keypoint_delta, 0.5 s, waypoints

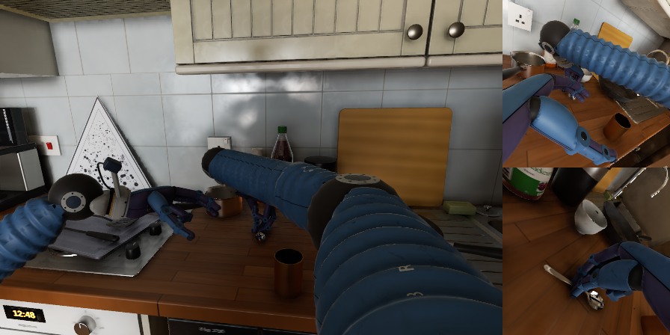R 13 396 760, 5 100 1, 100 -5 6, 4, tips 15 29 144, 24 47 142, 6 48 142, -9 35 58. L -106 255 523, 88 40 -26, -28 0 -96, 100, tips 15 16 141, 23 -98 142, 7 -99 143, -9 -32 70. Camera 1321, -1 27 96, 100 2 0

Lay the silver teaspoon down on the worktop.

R500482488506500500497500500t500510500i499496499m500496498r500500500 L500500500499500496501500505t500500500i500500500m500500500r500500499
